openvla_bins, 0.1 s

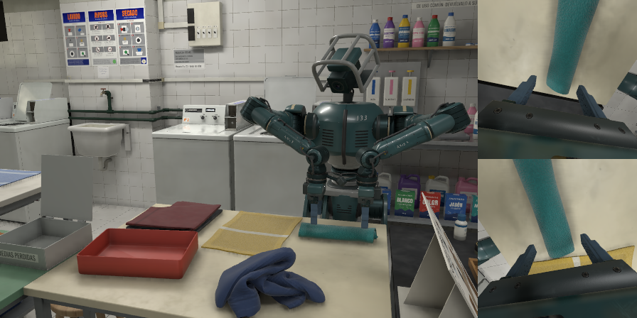R 263 193 1422, 2 98 22, -32 21 -92, 87. L 414 200 1375, 2 98 21, 30 -21 93, 80. Base. Camera 1397, -2 -98 -22

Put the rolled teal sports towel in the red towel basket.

135 128 126 128 128 128 203 132 123 121 128 128 128 161 128 128 128
